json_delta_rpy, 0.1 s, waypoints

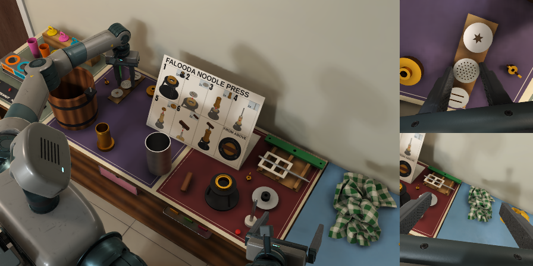R 469 -424 1164, 85 21 -47, 35 -91 23, 128. L 702 544 815, 0 0 -100, -61 79 0, 48. Base. Camera -99 -612 2198, 46 42 -78, 69 -72 2

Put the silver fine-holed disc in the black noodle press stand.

{"right": {"position": {"x": -0.1, "y": -0.2, "z": -0.1}, "rotation": {"roll": 0.0, "pitch": -0.1, "yaw": 0.0}}, "left": {"position": {"x": -0.5, "y": 0.0, "z": 11.4}, "rotation": {"roll": 0.3, "pitch": -0.1, "yaw": 0.0}, "grip": 0.34}, "base": {"forward": 0.1, "left": -1.0, "turn_left": 0.0}}
